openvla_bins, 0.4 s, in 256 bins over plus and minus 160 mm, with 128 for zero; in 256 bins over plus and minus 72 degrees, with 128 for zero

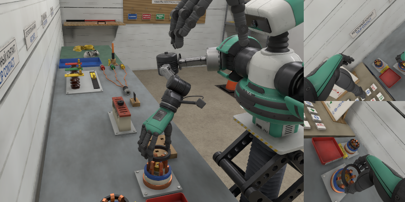R 22 162 819, -3 93 38, -68 26 -69, 76, tips 15 0 126, 21 92 126, 4 91 125, -12 88 122, -28 89 109. L 98 -104 423, -2 92 39, 99 -3 12, 96, tips 15 12 123, 21 -106 124, 4 -106 125, -13 -107 122, -28 -104 102. Base. Camera 591, 2 -92 -39

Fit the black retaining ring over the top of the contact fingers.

128 129 129 128 128 128 163 127 127 128 128 128 128 128 128 128 128 128 128 128 128 128 128 128 128 128 128 128 255 128 128 128 128 128 128 128 128 128 128 128 128 128 128 128 128 128 128
